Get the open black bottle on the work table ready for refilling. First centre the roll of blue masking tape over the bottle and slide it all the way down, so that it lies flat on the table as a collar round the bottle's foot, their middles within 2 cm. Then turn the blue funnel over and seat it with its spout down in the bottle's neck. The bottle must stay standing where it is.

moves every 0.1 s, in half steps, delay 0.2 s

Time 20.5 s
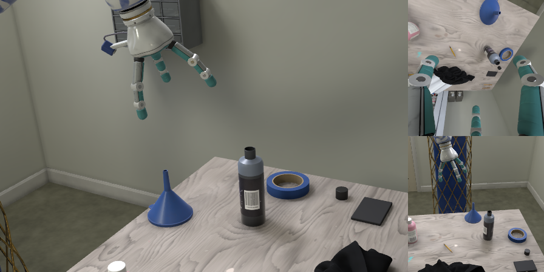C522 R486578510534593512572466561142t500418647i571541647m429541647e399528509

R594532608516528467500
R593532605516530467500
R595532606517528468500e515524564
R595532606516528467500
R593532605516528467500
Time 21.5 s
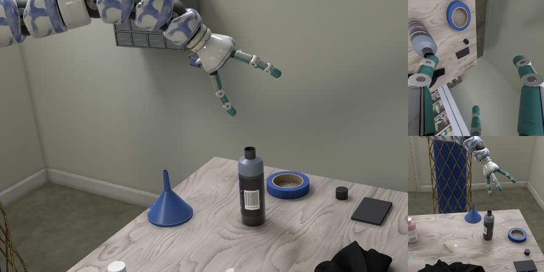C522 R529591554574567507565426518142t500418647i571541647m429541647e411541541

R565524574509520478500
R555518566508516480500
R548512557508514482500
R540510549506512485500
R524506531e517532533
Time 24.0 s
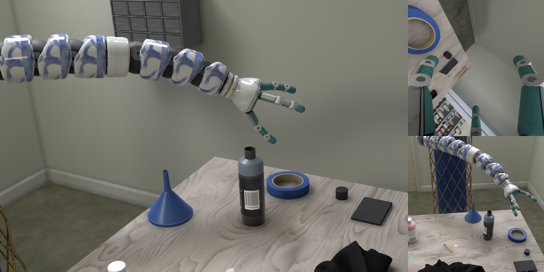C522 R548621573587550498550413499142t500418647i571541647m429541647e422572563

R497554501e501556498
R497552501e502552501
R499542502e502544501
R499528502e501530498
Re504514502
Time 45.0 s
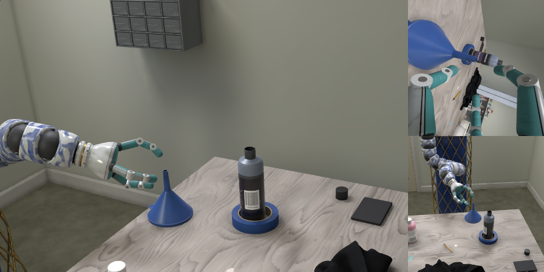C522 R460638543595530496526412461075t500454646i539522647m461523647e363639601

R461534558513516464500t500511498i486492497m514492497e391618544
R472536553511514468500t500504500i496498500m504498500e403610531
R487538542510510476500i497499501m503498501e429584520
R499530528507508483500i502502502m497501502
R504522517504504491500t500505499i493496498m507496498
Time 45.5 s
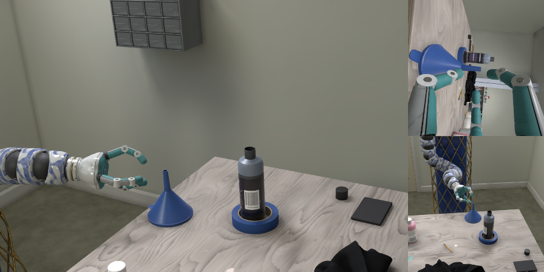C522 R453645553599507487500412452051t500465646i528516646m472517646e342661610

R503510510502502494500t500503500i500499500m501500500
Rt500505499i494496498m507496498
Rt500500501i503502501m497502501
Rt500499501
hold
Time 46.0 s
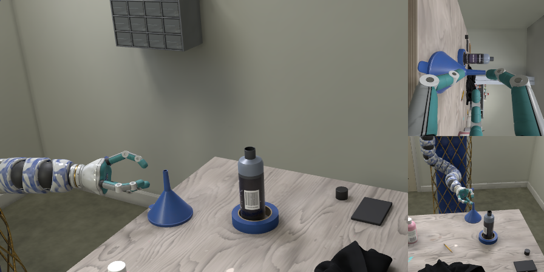C522 R454647555599503485495414450043t500469646i525514645m476514645e339665611

hold
R518500499
R536500496
R556502490
R562502491499500502500
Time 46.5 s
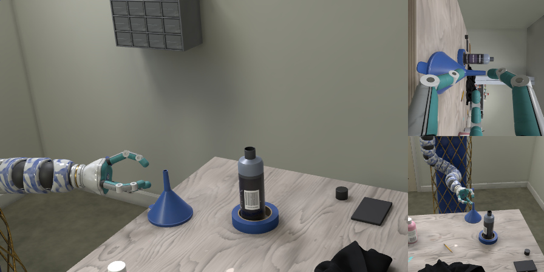C522 R456647555599503485495414450049t500467647i528517646m472516646e341665610

R557502489
R547502491
R531504498
R514504497
R503504499
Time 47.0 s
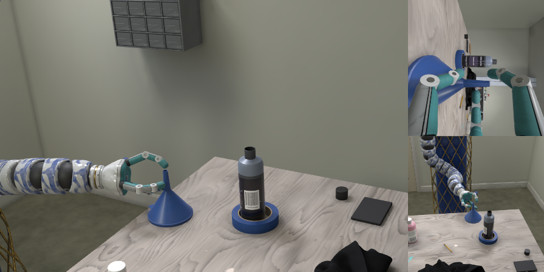C522 R468648553599504485496413450049t500467647i528517646m472516646e351665606

R500506500
R499504502
hold
hold
hold
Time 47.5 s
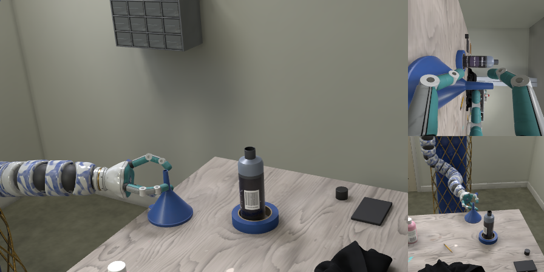C522 R469650552599503485495413450049t500467647i528517646m472516646e351666605

R498502504t500505500i497498500m503498500
R498504504500498500500
R498504504t500505500i497498500m504498500
Rt500505500i497498500m504498500
Rt500505500i497498500m504498500
Rt500505500i497498500m503498500
Rt500505500i497498500m504498500
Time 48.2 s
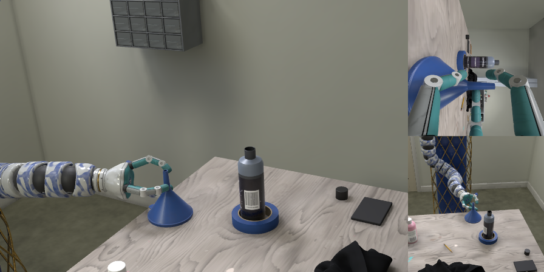C522 R468651553599504486496413450038t500474647i524514646m476514646e350667605

Rt500505500i497498500m501499500
Rt500505500i497498500m499500500
Rt500505500i497498500
Rt500505500i496498500
Rt500505500
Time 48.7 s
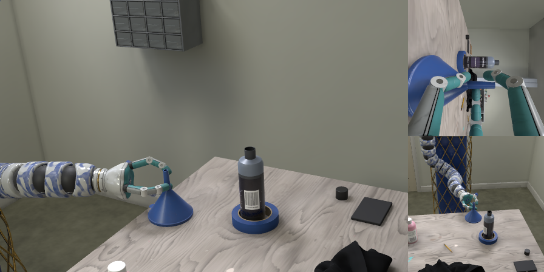C522 R468650553599504486496413450029t500481647i520511646m477513647e350667605

Rt500505500i501501500
Rt500505500
Rt500505500
Rt500506500
Rt500506499
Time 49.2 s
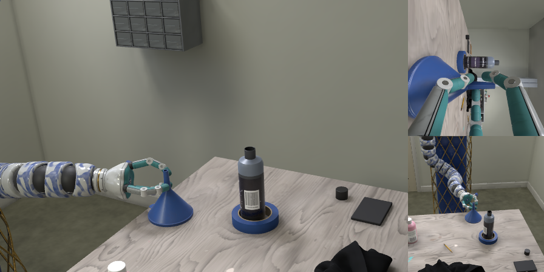C522 R468651553599504486496413450024t500489647i519511646m477513647e350667605

Rt500502498i498499499m502499499
Rt500504497i494496498m507496498
Rt500505497i492495497m510494497
Rm509495497
Rt500504498
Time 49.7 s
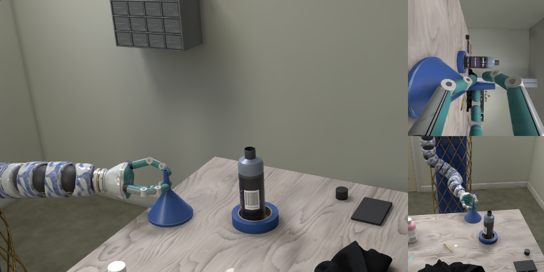C522 R468650553599504486496413450019t500493646i516510645m477513646e350667605

R499494502t500496500i503502501m505497498
R499492502t500484501i511506502m498500499
R499492502t500480501i516509503m494503500
Rt500477500i513508502m493504500
Rt500485500m495503501
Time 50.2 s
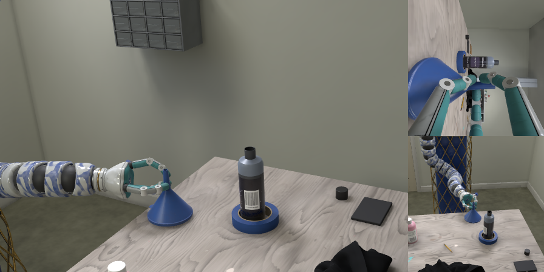C522 R468650553599504486496413450025t500485646i518510645m478513646e351666605

Rt500493500
hold
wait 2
R498502504t500504500i496498500m505497500
R498506506500502500500
Rt500504500i496498500
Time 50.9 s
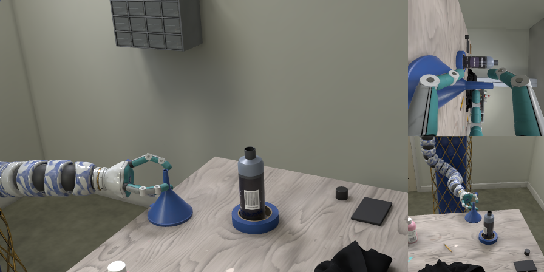C522 R468650553599504486496413450048t500468646i528516646m472516647e351666605

Rt500504500i496497500m505497500
Rt500504500i496497500m505497500
Rt500504500m505497500
Rt500504500i496498500m500500499
Rt500505500i496498500m500500499
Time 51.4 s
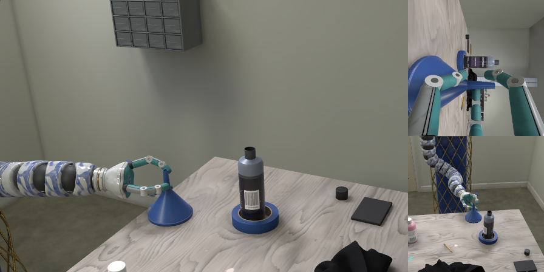C522 R468650553599504485495414450034t500474646i522512646m479513647e350666605

Rt500505500i496498500
Rt500505500i496498500
Rt500505500i496498500
Rt500505500i496498500
Rt500505500i496497500
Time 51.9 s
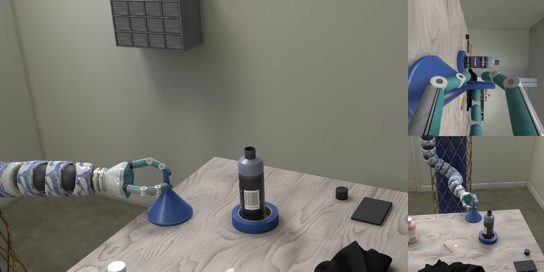C522 R468650553599504485496414450026t500481647i516510646m478513647e350666605

Rt500505500i496497500
Rt500505500i496497500
Rt500505500i496498500
Rt500505500i496498500
Rt500506500i495498500
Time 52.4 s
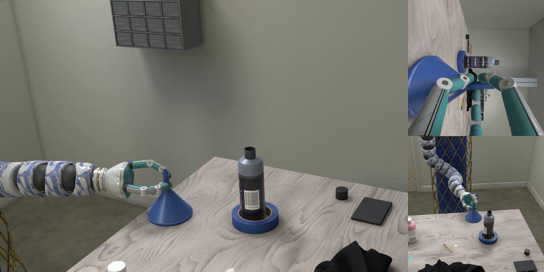C522 R468651553599504485496414450017t500488647i511506647m478513647e350666606

Rt500506499i495497500
Rt500505499i495497500m500499500
Rt500504498i497498498m504497499
Rt500506496i493496495m509495497
Rt500507496i492495494m510494496
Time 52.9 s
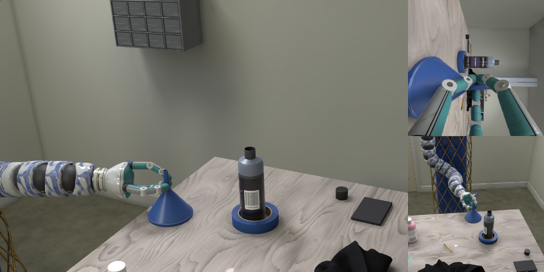C522 R468650553599504485496414450012t500493648i507504648m476514647e350666605

Rt500508496m510494496
Ri492495495
hold
R499496502
R499480502
R500458500497500501500
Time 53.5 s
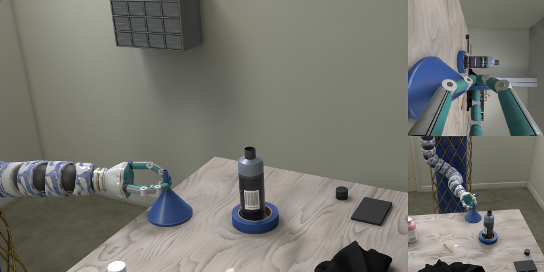C522 R468650553599504485496414450010t500494647i506504646m478513647e350666606

R507432499484500502500
R516414493468500504500e535462493
R530420491446500506500e543488468
R540438486430498508500e544516440
R547454485416498511500
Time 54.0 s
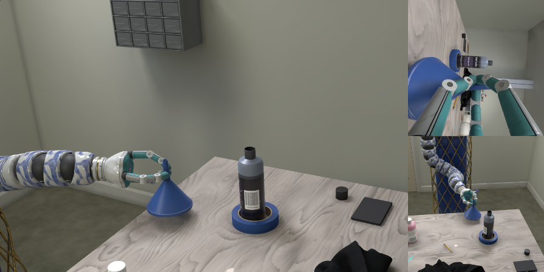C522 R470639552599504484497408460010t500494647i506504646m478513647e356660605

R549462481409498510500
R550466479407498511500
R550466479407498511500
R550466479409500512500
R549470481408500514500
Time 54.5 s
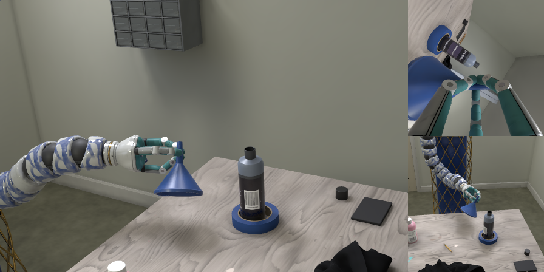C522 R481629548599502484505403522010t500494647i506504646m478513647e365668584

R549468481409500512500
R549466481410500513500
R547468480413500512500e534468402
R548466483412500514500e533458410
R548468483412500514500
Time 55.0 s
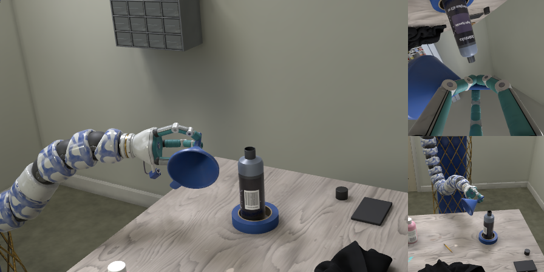C522 R492623544599500483514440579010t500494647i506504646m478512647e373665560

R548470483412500514500
R548468483412500514500
R549468481410502513500
R550466479408502514500
R551464482408502514500
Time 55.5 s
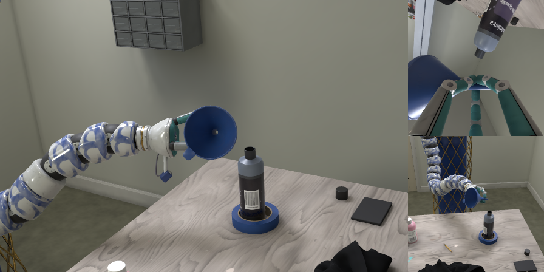C522 R503617539599499483517502598010t500494647i506504646m478512647e379653544

R549466481410504515500
R547464485412502514500
R543472485419504512500e538470518
R538480487429504510500e541490521
R529496492445502508500e531504519
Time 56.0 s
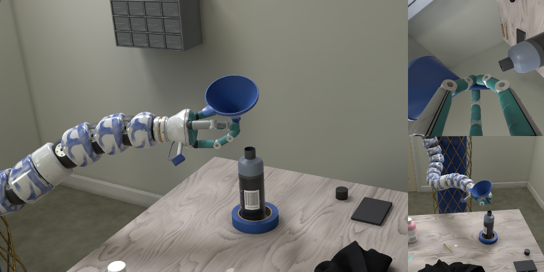C522 R514609534598498483515565574010t500494646i506504646m478513647e384637541

R520514498463502506500
R510524497479502504500
R504516502491500501500
hold
hold
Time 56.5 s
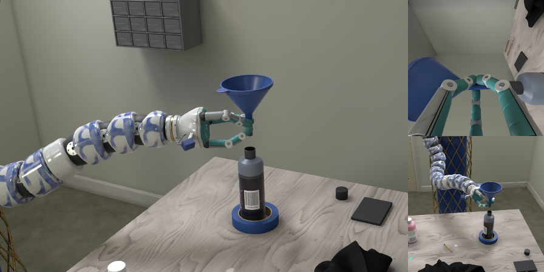C522 R519610532598497482512587549010t500494646i506504646m478513647e388639544

R498498504
hold
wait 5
R498508504
R498516506501500503500
R495524507
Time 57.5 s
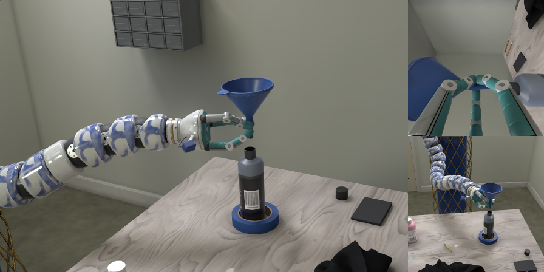C522 R519611533598496482512587549010t500494646i506504646m478513647e388639544

R495524507501500503500
R496522505
R498516504
R498512504
R498510504
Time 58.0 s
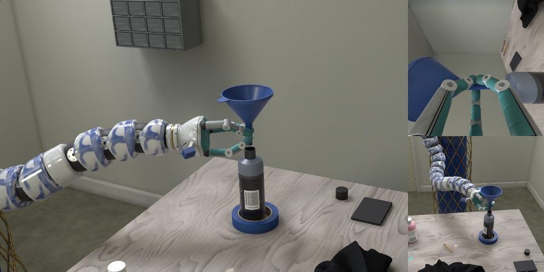C522 R519616533598498482511586549010t500494646i506504646m478513647e387642544

R499510502
R499508502
hold
hold
hold
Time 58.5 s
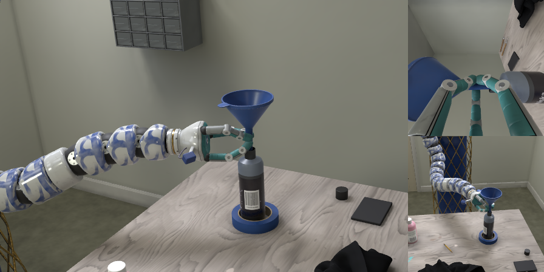C522 R519618533598498482511586549010t500494646i506504646m478513647e387643545

R499502502
R499506502
R499510502
R499508502i493495495
Rt500498499i500499498m505497498
R498502499t500488499i513507500m498501499
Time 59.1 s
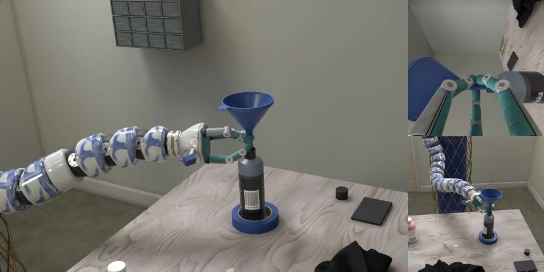C522 R519620533598498482511586549010t500494646i506504646m478513647e387644545

Rt500478501i522512501m493504500
Rt500474500i523514501m492504500
R496498500t500482500i515509500
R491498501t500492500i506504500
R486498503m499500500
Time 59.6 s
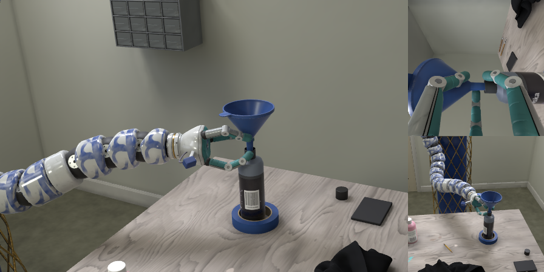C522 R519621533598498482511586549046t500470647i526515647m472516646e386644545

R482500506
R477500508
R473502508
R469502507
R467504506
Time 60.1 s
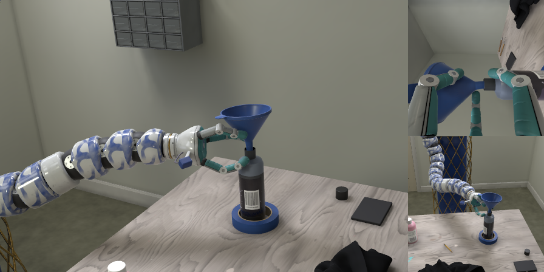C522 R515621533598498482511586549052t500466647i530517647m470517646e383645542

R461502510
R452498511
R443500511
R436500513
R436500515
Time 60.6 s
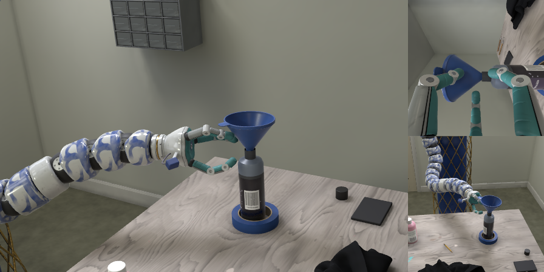C522 R507621535598498482511586549052t500466647i530517647m470517646e376648538

R441500512
R455498510
R469500507
R480500507
R488500504
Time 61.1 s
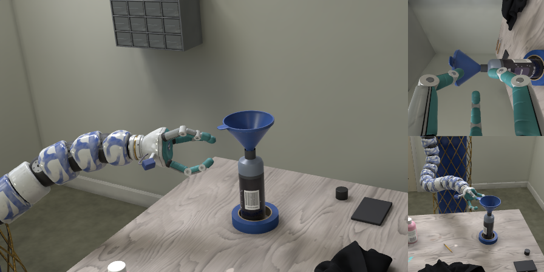C522 R495622537598498482511586549052t500466647i530517647m470517646e366650534

R492500503
hold
hold
hold
hold
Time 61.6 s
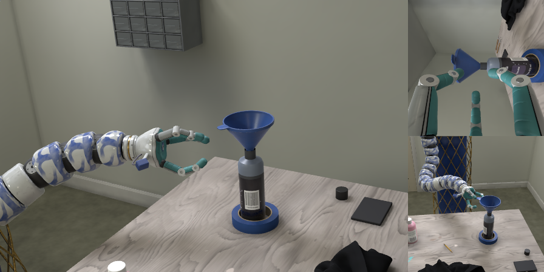C522 R492622537598498482511586549052t500466647i530517647m470517646e365651533

R499498502
hold
hold
hold
hold
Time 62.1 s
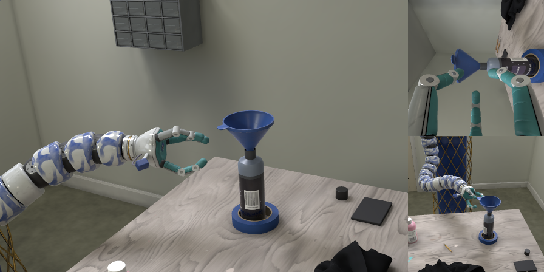C522 R492622537598498482511586549052t500466647i530517647m470517646e365651533

hold
hold
hold
hold
hold
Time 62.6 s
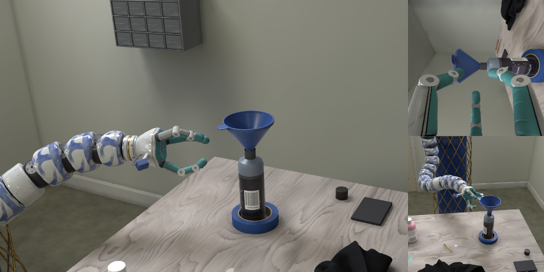C522 R492622537598498482511586549052t500466647i530517647m470517646e365651533

done
